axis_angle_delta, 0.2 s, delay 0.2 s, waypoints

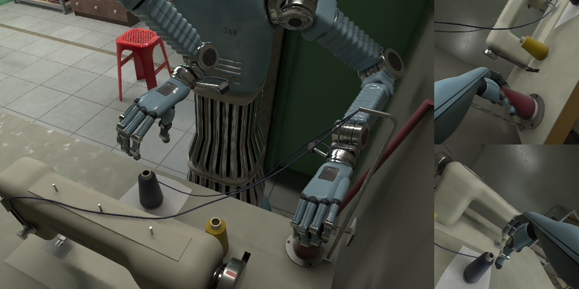R 434 -13 198, 22 -9 -97, 95 -21 24, 83, tips 16 40 127, 25 139 128, 6 139 127, -11 140 123, -28 143 106. L 417 386 78, 32 26 -91, -92 30 -24, 47, tips 16 -58 128, 24 -122 128, 6 -121 127, -11 -116 122, -28 -120 106. Camera 862 355 701, -67 -31 -68, -43 90 1

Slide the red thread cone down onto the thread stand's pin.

right position: 0.0 0.0 0.0; rotation: -0.25 -0.57 0.78 0.4; gripper: 8.3; thumb: 0.0 -0.2 0.0; index: 0.0 0.1 0.0; middle: 0.0 0.1 0.0; ring: 0.0 0.0 0.0; little: 0.0 -0.1 0.0
left position: 0.0 0.0 0.2; rotation: -0.06 0.97 0.25 0.2; gripper: 5.7; thumb: 0.0 0.6 0.0; index: 0.0 -0.6 0.0; middle: 0.0 -0.6 0.0; ring: 0.0 -0.6 0.0; little: 0.0 -0.6 0.0
